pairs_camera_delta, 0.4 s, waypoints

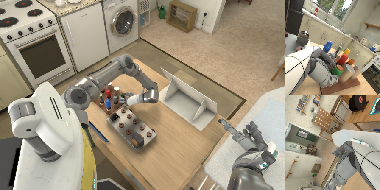R 299 90 597, -17 -69 71, 89 21 41, 104, tips 9 -10 133, 25 112 135, 7 113 135, -11 113 131. L -140 5 1374, -59 -24 77, 75 -51 42, 20, tips 15 -32 134, 26 -69 136, 7 -66 135, -11 -47 60. Camera 1116, 1 -64 -76

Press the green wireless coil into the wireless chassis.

R: position x=+0 y=-1 z=+1 rotation rx=-0.1 ry=+0.0 rz=+0.0 | L: position x=+2 y=+0 z=+2 rotation rx=-0.5 ry=-1.7 rz=+1.4 grip=-15 thumb thumb_x=+1 thumb_y=-13 thumb_z=-4 index index_x=-2 index_y=+12 index_z=-4 middle middle_x=+0 middle_y=+7 middle_z=-3 ring ring_x=+0 ring_y=+0 ring_z=+0
